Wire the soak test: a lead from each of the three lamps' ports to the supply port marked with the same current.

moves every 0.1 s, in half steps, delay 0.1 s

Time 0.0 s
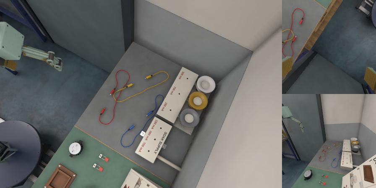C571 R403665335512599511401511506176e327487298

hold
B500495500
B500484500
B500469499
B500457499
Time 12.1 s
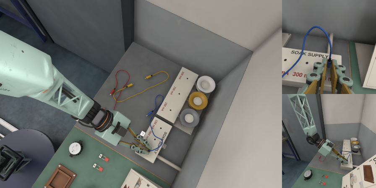C571 R509722262569561461450501413011e429554289

R501514497
R501506497
R499502498
R499498498
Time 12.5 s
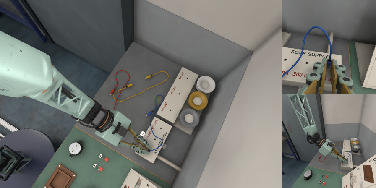C571 R509721262567564462450500413011e428552288

hold
hold
R500498500500502500513
hold
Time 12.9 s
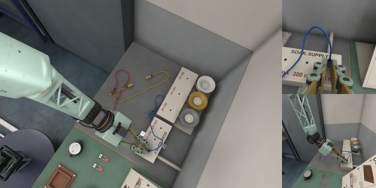C571 R509721262567564462450500413011e428552287

hold
hold
R498498501
R495496503
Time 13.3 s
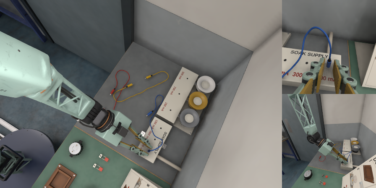C571 R509721262566564462450500414024e428552288

R490490506498498501500
R483484510499496503500
R479478515502496503500
R478472518506494506500
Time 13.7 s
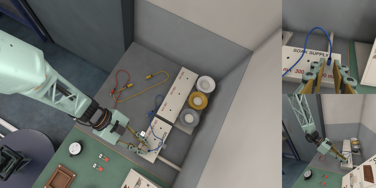C571 R505718264567565463452500412024e425547288

R480470521510490513500
R481468523517486520500
R488470526522482524520
R491470527522480524500
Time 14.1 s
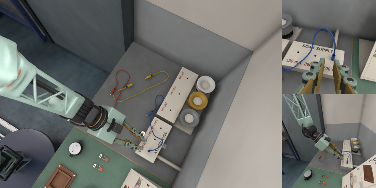C571 R502711269561575476460504408024e417534281

R494470529520476525500
R496472533518474526500
R501474532517474525500
R508478537516474526500
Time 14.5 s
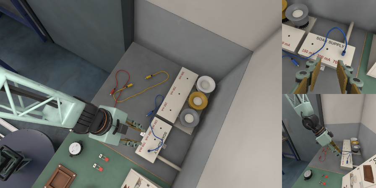C571 R501705276549587496475509403044e410524272

R513480537513472525500
R519480540510470524500
R524480544507470524500
R526484543505468523500
